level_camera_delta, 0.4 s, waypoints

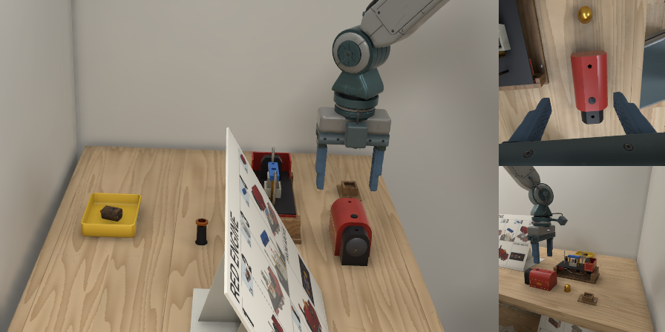R 186 563 1231, 0 100 0, 100 0 3, 76. Camera 1499, 2 40 91, 100 -5 0

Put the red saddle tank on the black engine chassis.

R515513490500500500500
